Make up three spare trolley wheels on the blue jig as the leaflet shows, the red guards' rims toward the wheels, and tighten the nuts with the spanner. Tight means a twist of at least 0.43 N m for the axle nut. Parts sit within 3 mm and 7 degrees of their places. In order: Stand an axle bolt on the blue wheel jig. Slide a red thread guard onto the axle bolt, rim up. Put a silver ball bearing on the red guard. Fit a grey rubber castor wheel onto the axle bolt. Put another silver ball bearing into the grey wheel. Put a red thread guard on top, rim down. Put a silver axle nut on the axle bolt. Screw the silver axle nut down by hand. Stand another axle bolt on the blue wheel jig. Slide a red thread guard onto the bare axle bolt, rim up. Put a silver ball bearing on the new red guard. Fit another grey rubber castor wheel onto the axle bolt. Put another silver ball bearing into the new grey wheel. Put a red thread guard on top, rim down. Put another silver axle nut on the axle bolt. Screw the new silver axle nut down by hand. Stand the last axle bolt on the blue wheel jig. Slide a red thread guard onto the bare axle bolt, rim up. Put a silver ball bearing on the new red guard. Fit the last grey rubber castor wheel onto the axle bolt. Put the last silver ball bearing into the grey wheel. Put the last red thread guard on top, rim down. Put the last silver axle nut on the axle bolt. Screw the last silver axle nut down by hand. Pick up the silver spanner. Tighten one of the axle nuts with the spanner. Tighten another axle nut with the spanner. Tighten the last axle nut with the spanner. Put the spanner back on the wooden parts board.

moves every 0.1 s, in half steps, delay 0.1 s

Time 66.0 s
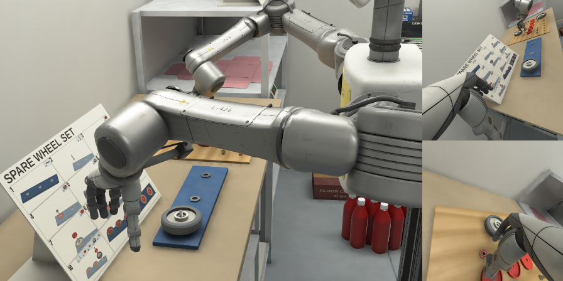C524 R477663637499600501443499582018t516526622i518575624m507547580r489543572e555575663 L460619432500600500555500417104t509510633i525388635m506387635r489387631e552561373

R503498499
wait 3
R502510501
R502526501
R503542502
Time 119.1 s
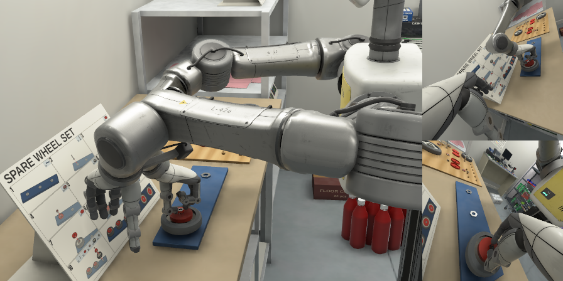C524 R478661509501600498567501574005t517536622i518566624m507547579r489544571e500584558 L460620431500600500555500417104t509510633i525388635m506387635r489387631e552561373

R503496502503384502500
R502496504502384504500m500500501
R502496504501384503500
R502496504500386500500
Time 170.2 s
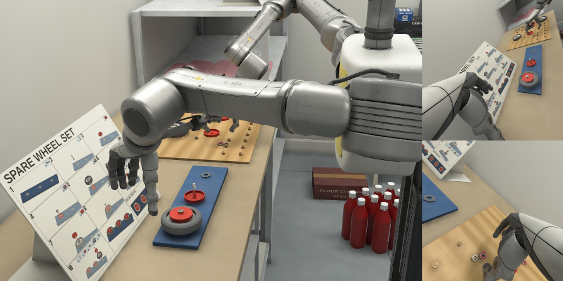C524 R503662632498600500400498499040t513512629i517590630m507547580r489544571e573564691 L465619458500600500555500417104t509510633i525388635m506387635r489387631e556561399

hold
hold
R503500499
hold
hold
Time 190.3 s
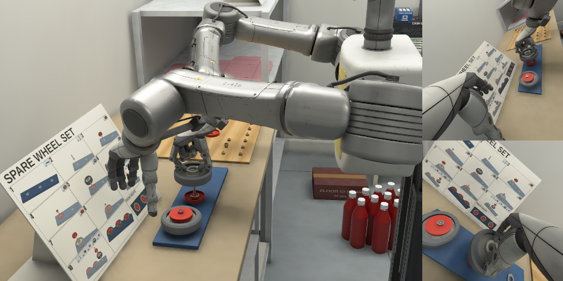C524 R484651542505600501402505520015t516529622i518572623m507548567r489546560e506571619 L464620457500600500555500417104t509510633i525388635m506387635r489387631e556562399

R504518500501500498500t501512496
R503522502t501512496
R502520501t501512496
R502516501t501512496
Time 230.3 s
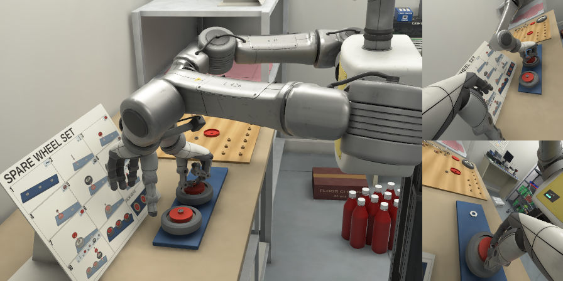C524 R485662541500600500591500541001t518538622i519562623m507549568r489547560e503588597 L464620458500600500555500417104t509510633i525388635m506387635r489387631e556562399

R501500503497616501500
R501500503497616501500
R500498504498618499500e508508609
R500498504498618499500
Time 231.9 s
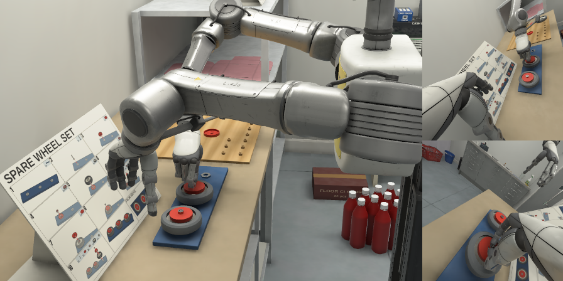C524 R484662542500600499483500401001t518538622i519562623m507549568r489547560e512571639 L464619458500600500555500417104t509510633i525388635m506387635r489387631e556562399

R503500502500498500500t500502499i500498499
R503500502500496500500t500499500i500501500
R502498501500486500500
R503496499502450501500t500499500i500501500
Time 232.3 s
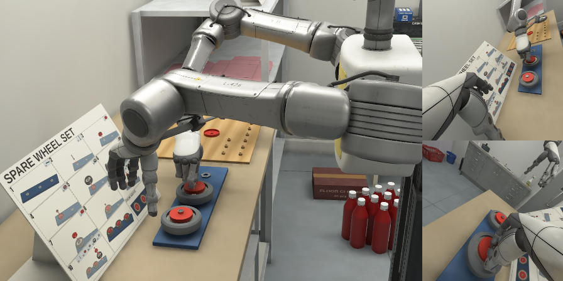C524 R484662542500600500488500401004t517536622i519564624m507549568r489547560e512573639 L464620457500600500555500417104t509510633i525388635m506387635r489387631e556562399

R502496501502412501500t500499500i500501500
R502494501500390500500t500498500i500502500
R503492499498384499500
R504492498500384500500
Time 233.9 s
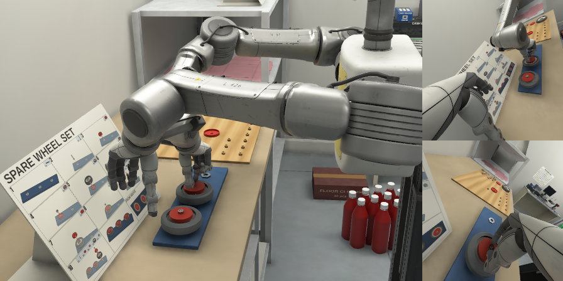C524 R485660542500600499512501599007t517534622i518567624m507547580r489543571e505575589 L464620457500600500555500417104t509510633i525388635m506387635r489387631e556562399

R502496504502384501500
R503496502501384503500
R503498502501384503500
R502496501499386502500e510450548
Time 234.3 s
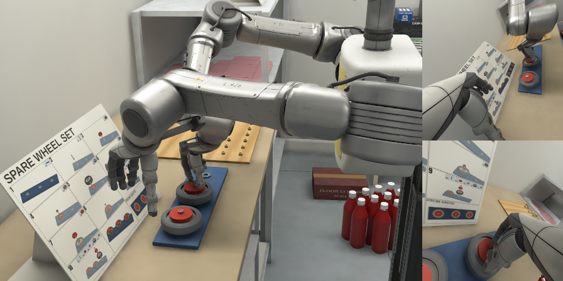C524 R485660542500600500435500576007t517534622i518567624m507547580r489543571e507564595 L464620457500600501555500417104t509510633i525388635m506387635r489387631e556562399

R502496504500386500500
R502496504500386500500
R502498504499386502500
R501498503497386501500
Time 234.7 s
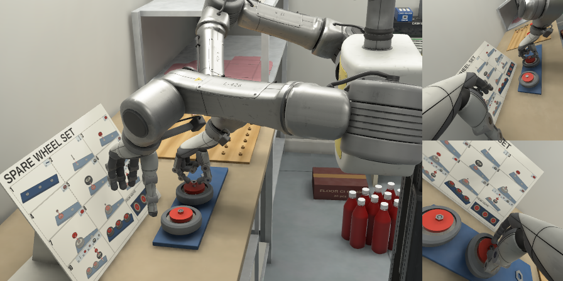C524 R484660542500600501400500506007t517534622i518567624m507547580r489543571e509556609 L464620457500600501555500417104t509510633i525388635m506387635r489387631e556561399

R503498502497392501500e517484586
R503496502497430501500
R502496501497472501500
R502498501
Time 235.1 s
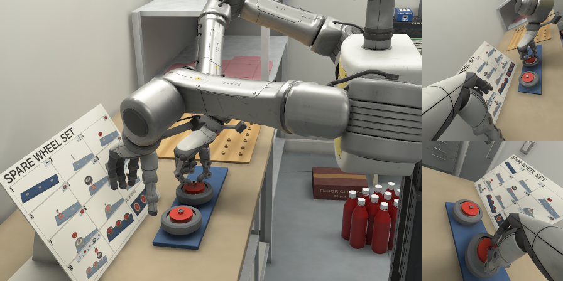C524 R485660542499600501410500455007t517534622i518567624m507547580r489543571e512554620 L464619458500600500555500417104t509510633i525388635m506387635r489387631e556561399

hold
hold
hold
R502498504
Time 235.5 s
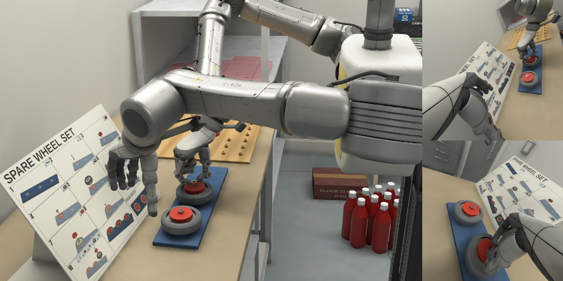C524 R485660542500600500410500456007t517534622i518567624m507547580r489543571e512554621 L464620458500600500555500417104t509510633i525388635m506387635r489387631e556561399

hold
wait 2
Rt500503500i500496500
R503500502500502500500t501505500i501495500
Ri501494500
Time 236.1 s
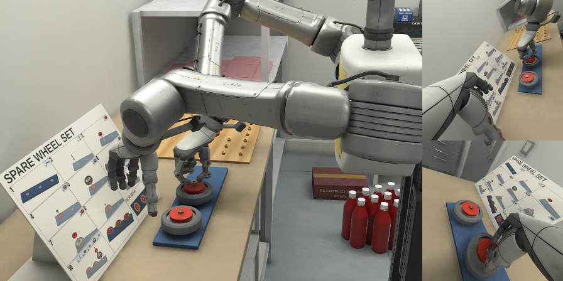C524 R484660542500600500410500456004t517535622i518566624m507547580r489543571e512554621 L464620457500600500555500417104t509510633i525388635m506387635r489387631e556561399

R503498502500512500500t501505500i501494500
R502498501500548500500t501505500i500500499
R503500499500588500500t500502499i500497498
R503500499500610500500t500504498i501494497m500500498r500501498e481522409
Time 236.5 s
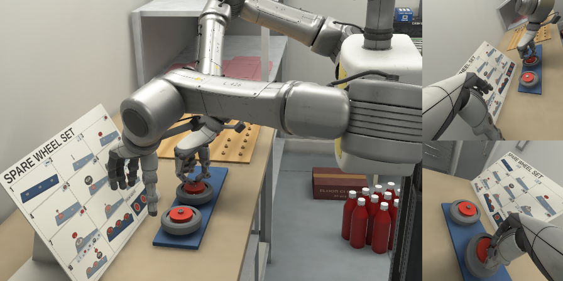C524 R485660543500600500403500477000t518540623i519563624m507547580r489543571e510556615 L465619458500600500555500417104t509510633i525388635m506387635r489387631e556561399

R503500499500616500500t500503498i501494498m500500496r500500497
R503500499503616499500t500505498r500500497
R504500500503618499500m500500497r500500497
R503500499503618499500t501507497i501494497m500500497r500500497
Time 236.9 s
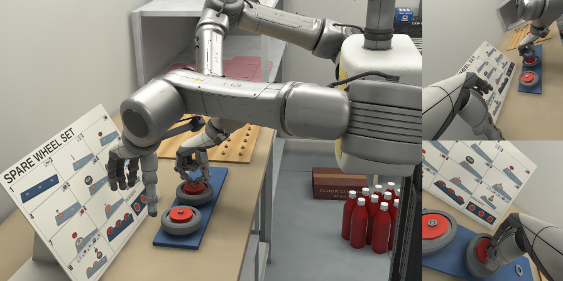C524 R485660542500600499416501554000t518539622i519561624m507547576r489544568e507562598 L464620457500600500555500417104t509510633i525388635m506387635r489387631e556561399

R503500499502616501500
R503500499502616501500t501508497i501493497m500500497r500501497
R502500501500616500500
R502502501501616498500t501508497m500500497r500501497e494556480
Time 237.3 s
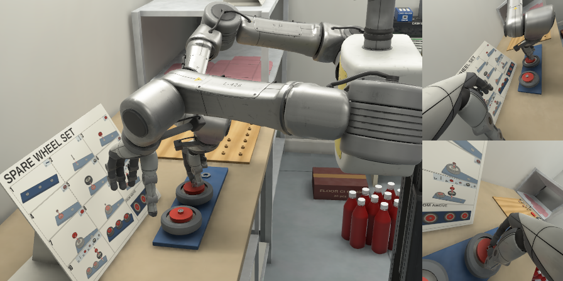C524 R485660542500600500483500599000t518539622i519561624m507547573r489544564e505573590 L464620457500600500555500417104t509510633i525388635m506387635r489387631e556561399

R502502501501616498500e497538482
R500500500500616500500t500508498m500500497r500501498
R499500502499616502500
R501502503497616501500
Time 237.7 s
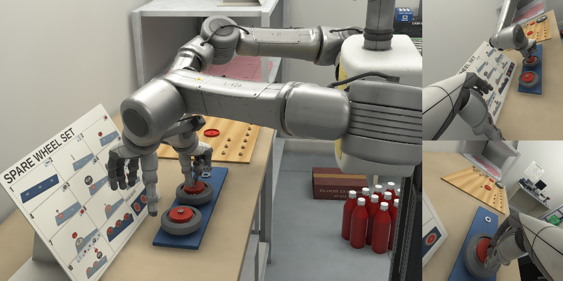C524 R485660542500600501560500580000t518539622i519562624m507547569r489545561e504581591 L464620457500600500555500417104t509510633i525388635m506387635r489387631e556562399

R500502504498616499500t500508497m500502499r500501499
R500502504498616499500e494536571
R500502504497616501500
R500502504497618501500
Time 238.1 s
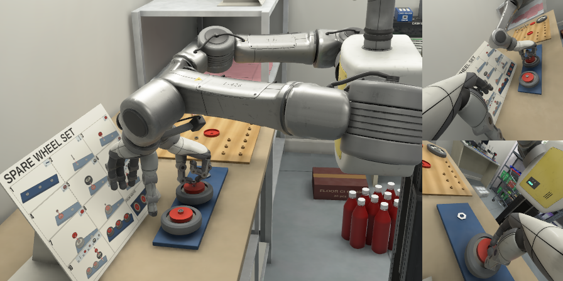C524 R485660542500600501599500512000t518539622i519562624m507549568r489547560e503587605 L464620458500600500555500417104t509510633i525388635m506387635r489387631e556562399

R500502504498618499500
R501502506498618499500
R501502506497616501500e523490611
R501502506496616502500
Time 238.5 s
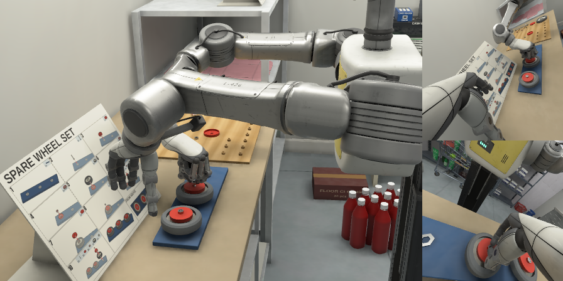C524 R484660542500600502576501435000t518539622i519562624m507549568r489547560e506586627 L464620458500600501555500417104t509510633i525388635m506387635r489387631e556561399

R502502504496618502500
R502502504496618500500
R502500504496610500500
R502500504494570501500
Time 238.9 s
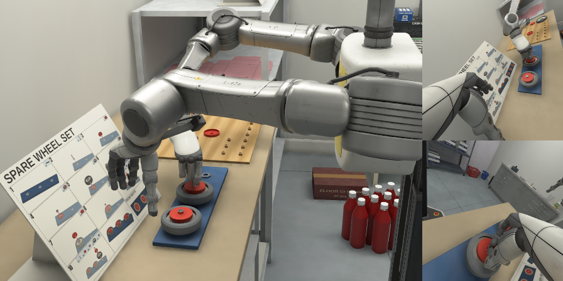C524 R484660542501600501505501400000t518539622i519562623m507549568r489547560e511572638 L465620458500600500555500417104t509510633i525388635m506387635r489387631e556561399

R503500502496528502500
R502500504
hold
hold
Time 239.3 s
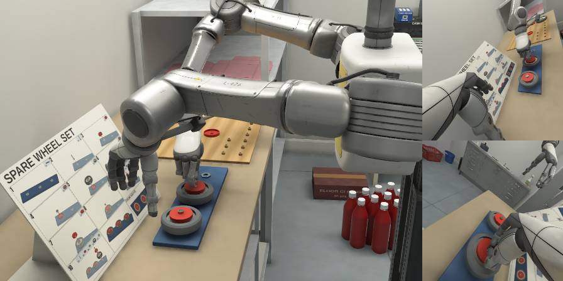C524 R484660542500600500483500401000t518539622i519562624m507549568r489547560e512567638 L464620457500600500555500417104t509510633i525388635m506387635r489387631e556561399

Rt500508496
Rt500506497i501495498
Rt500502499i500498499
R502500501500498500500t500500501i500501500
R502500501500496500500t500499500
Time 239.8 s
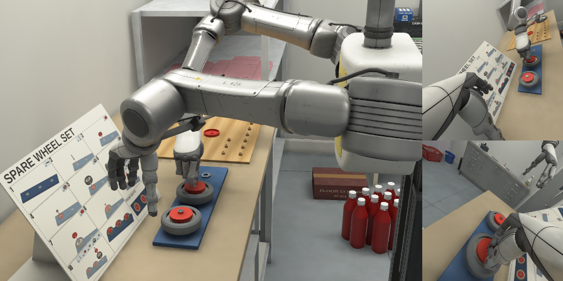C524 R485660542500600499484499401000t518539622i519562623m507549568r489547560e512568638 L464620457500600500555500417104t509510633i525388635m506387635r489387631e556561399

R502500501500488500500i500502500
R502500501502450501500t500498500
R502500501502412501500t499497500i499503500
R501500503500390500500m500499502r500499502
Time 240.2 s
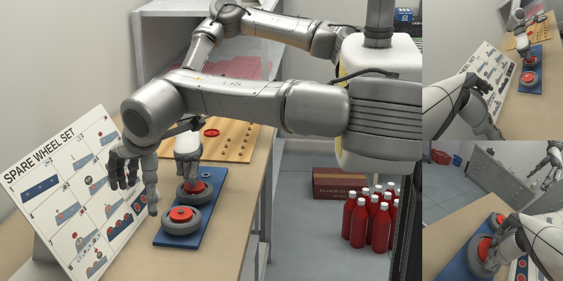C524 R485660542500600501507501400003t517537622i519564623m507549568r489547560e510579639 L465619457500600500555500417104t509510633i525388635m506387635r489387631e556561399

R500498500498384499500m500499503r500499503
R501498498501384498500r500499502
R504498498501384498500
R504496498502384501500
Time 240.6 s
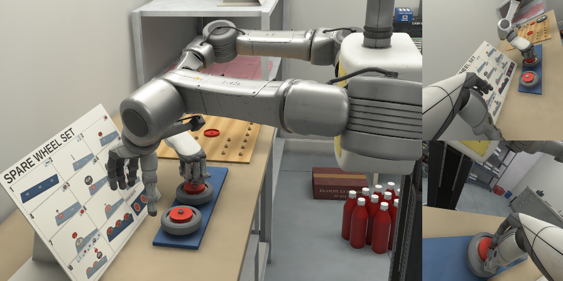C524 R484660542500600499577500436005t517535622i518566624m507548571r489545563e505589623 L464620457500600500555500417104t509510633i525388635m506387635r489387631e556561399

R503496499502384501500m500499504r500499503
R503496499503384502500m500499506r500499505
R503498499503384502500m499500506r500499506
R504498500503384502500m500500502r500499505
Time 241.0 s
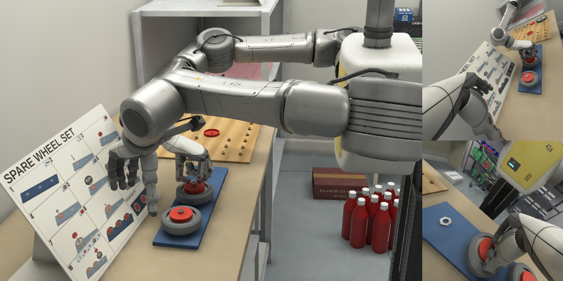C524 R484660542500600498599500512005t517535622i518566624m507547576r489544567e503588602 L464620457500600500555500417104t509510633i525388635m506387635r489387631e556561399

R504496500503384502500m500500502
R503496502503384502500m500500502e510452431
R503496502503384502500r500500501
R502496501503384502500m500500502
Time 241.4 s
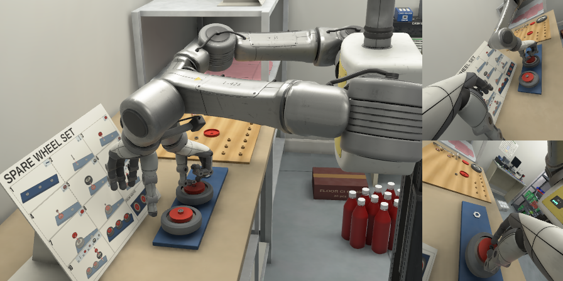C524 R485660542500600499559501581005t517535622i518566624m507547578r489543571e504579590 L464620457500600500555500417104t509510633i525388635m506387635r489387631e556561399

R502496501502384501500
R501498503502384501500
R502496504501384503500
R503496502501384503500
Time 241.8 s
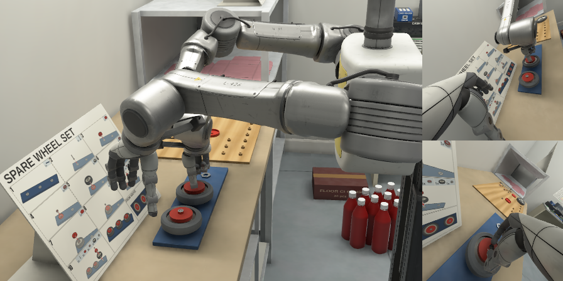C524 R485660542501600500482500598005t517535622i518566624m507547580r489543571e506568590 L464620457500600500555500417104t509510633i525388635m506387635r489387631e556561399

R503496502499384502500
R502496501500384500500
R501496503500384500500
R503496502499386502500e511462573
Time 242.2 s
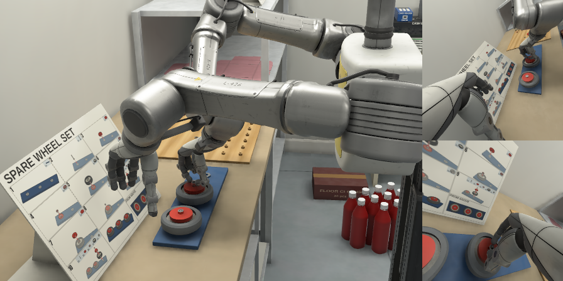C524 R485660542501600500415500553005t517535622i518566624m507547580r489543571e508558600 L464620457500600501555500417104t509510633i525388635m506387635r489387631e556561399

R503496502497386501500
R503496502497386501500
R502498504497392501500e516484585
R502496504497430501500
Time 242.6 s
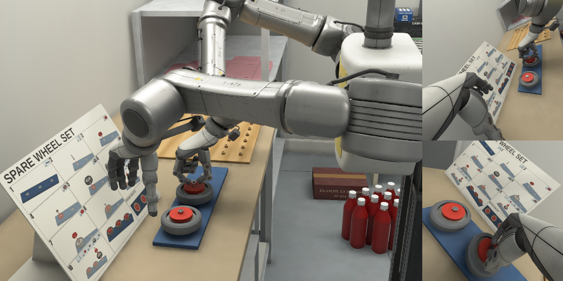C524 R485660542500600501403500476005t517535622i518566624m507547580r489543571e511553616 L464620458500600501555500417104t509510633i525388635m506387635r489387631e556561399

R501496503497472501500
hold
hold
hold
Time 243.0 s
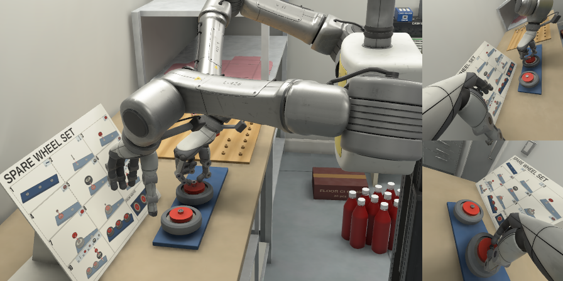C524 R485660542500600500410500456005t517535622i518566624m507547580r489543571e512552619 L464620457500600501555500417104t509510633i525388635m506387635r489387631e556561399

hold
Rt501504500i501497500
R502498501500502500500t501505500i501495500
R502498501500504500500t501505500
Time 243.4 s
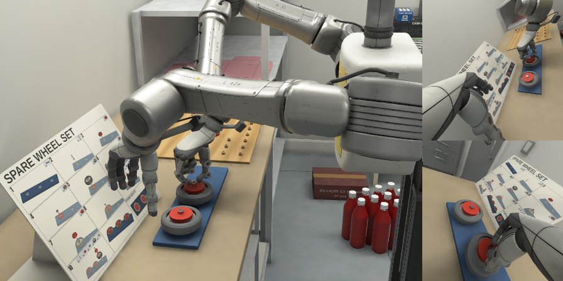C524 R485660542500600500410500456002t517537623i519565624m507547580r489543571e512552619 L464620458500600500555500417104t509510633i525388635m506387635r489387631e556561399

R502498501500512500500t501505500i500495500
R503500502500548500500t500503499i500498499
R504500500500588500500t501505497i501495497m500500498r500500498e483520436
R503502499500610500500m500500497r500500497
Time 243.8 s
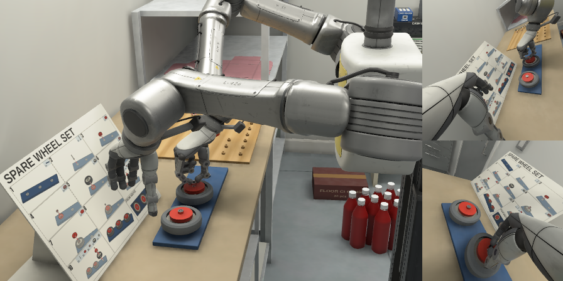C524 R485660543500600499403500477000t518540623i519562624m507547580r489543571e510554613 L465619458500600500555500417104t509510633i525388635m506387635r489387631e556561399

R503500499502616501500t500505498m500500496r500500497
R503500499503616499500t500506498m500500497r500500497e488534406
R504500500503616499500t501507498i501494497m500500497r500500497
R503500499502616501500t501508498i501493497m500500497r500500497
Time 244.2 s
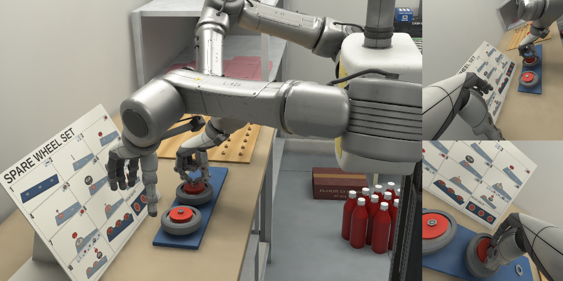C524 R485660542500600499416501555000t518539622i519562624m507547575r489543567e507560597 L464620457500600500555500417104t509510633i525388635m506387635r489387631e556561399

R503500499502616501500
R503500499501616498500t501508497m500500497r500501497
R502502501501618498500
R502502501500616500500t500508497i501492496m500500497r500501497
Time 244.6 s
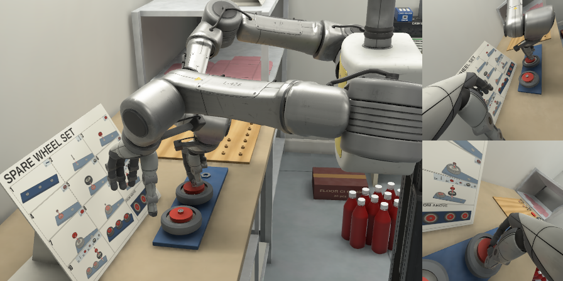C524 R485660542500600500483500598000t518540623i519562624m507547572r489544563e505571589 L464620457500600500555500417104t509510633i525388635m506387635r489387631e556561399

R502502501500616500500
R502502501500616500500t500508497m500501498r500501498
R501502503498616499500
R501502503498616499500
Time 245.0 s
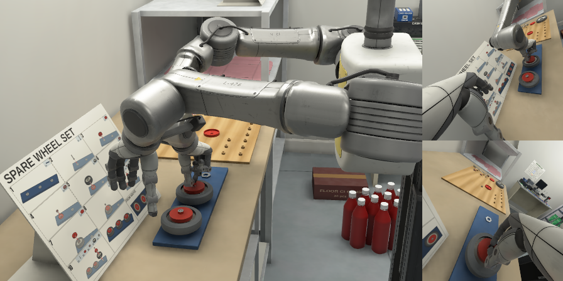C524 R485660542500600500560500580000t518540623i519562624m507548569r489545561e503582591 L464620457500600500555500417104t509510633i525388635m506387635r489387631e556561399

R502502504498616499500
R502502504498616499500e496534571 Le494504499
R502502504498618499500
R501502503498618499500
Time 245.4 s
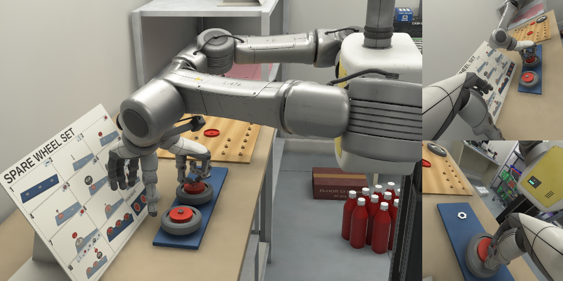C524 R484660542500600500599500511000t518540623i519562624m507548569r489546560e503589606 L464620457500600500555500417104t509510633i525388635m506387635r489387631e556561399

R502502504498616499500
R501500506498616499500
R501502506497616501500t500508497m500501499r500501500
R502502504497618501500t500508497
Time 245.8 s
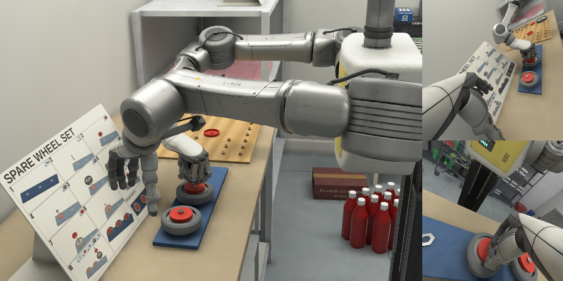C524 R484660542500600502576501435000t518540623i519562624m507548569r489546560e506589628 L464620458500600501555500417104t509510633i525388635m506387635r489387631e556561399

R502502504497618501500t500508497
R502502504496618500500t500508497
R503500502494608501500t500508497
R505500503494570501500t500508497
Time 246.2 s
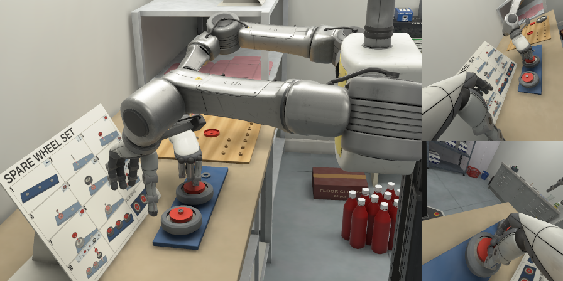C524 R484660542501600501504501400000t518540622i519562623m507549568r489546560e511575640 L465619458500600500555500417104t509510633i525388635m506387635r489387631e556561399

R503500502497528501500t500508497
Rt500508497
Rt500508497
Rt500508497
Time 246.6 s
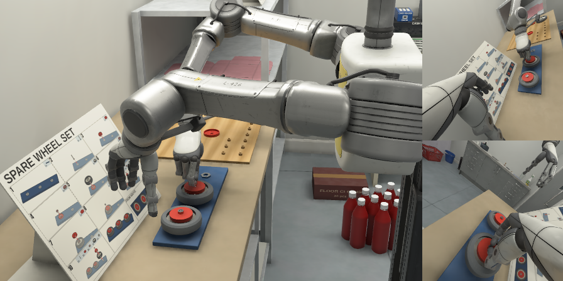C524 R484660542500600500483500401000t518540622i519562624m507549568r489546560e512570639 L464620457500600500555500417104t509510633i525388635m506387635r489387631e556561399

R503500502t500508497
Rt500506498i501494498
Rt500502499i500498499
R503500502500498500500t500499500i500501500
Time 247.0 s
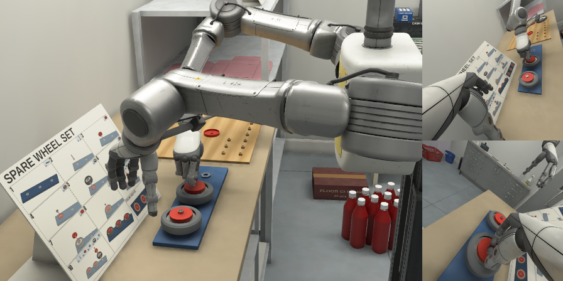C524 R484660542500600500483500401000t518540622i519562624m507549568r489546560e512570639 L464620457500600500555500417104t509510633i525388635m506387635r489387631e556561399

R503500502500496500500
R502500501500488500500t500499500i500501500
R502500501500450500500t500498500i500502500
R502500501500410500500t500497500i500503500
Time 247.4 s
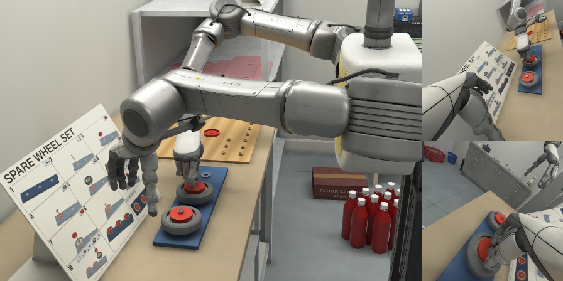C524 R484660542500600500491500400001t518539622i519563623m507549568r489546560e511577640 L464619457500600500555500417104t509510633i525388635m506387635r489387631e556561399

R502500501500390500500m500500501
R501498498500386500500m500499502r500499502
R502498497500384500500t500499500
R504496498500384500500
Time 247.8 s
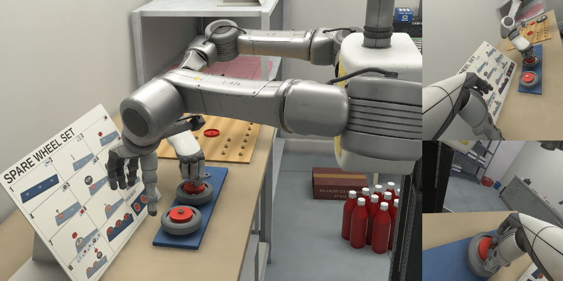C524 R484661542500600500562500422005t517536622i519566624m507548569r489546562e506591629 L464620458500600500555500417104t509510633i525388635m506387635r489387631e556561399

R503498499502384501500m500499504r500499504
R503498499502384501500m500500506r500499506
R503498499503382499500m500499507r500499506e489480378
R504496500504382500500m499500506r500499505
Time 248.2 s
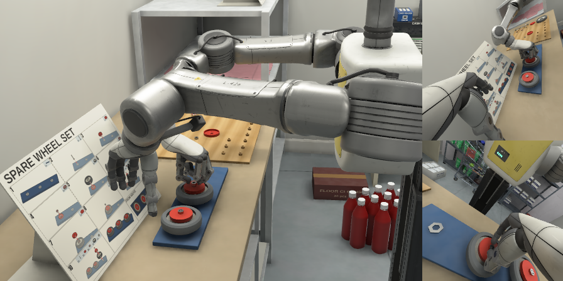C524 R484661542500600498600500492005t517536622i519566624m507547574r489544567e503590607 L464620457500600500555500417104t509510633i525388635m506387635r489387631e556561399

R504496500503384502500
R504496500502384504500m500500502
R503496502502384504500
R502496501503384502500m500500501
